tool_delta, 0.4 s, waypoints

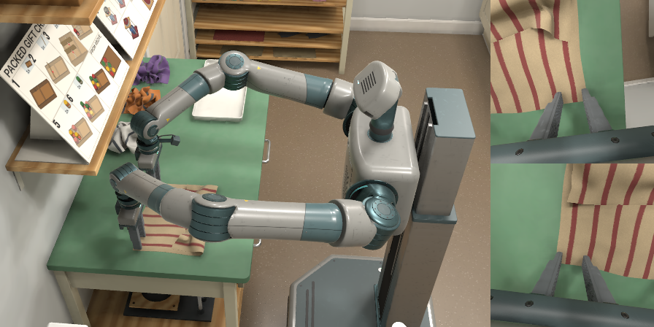R -316 1375 1350, 0 100 0, -10 0 -99, 38. L -340 1376 1126, 0 100 0, -11 0 -99, 37. Base. Camera 2195, -1 69 73, 100 2 0

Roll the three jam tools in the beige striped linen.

R500500504 L500499504500500500500 B500500500
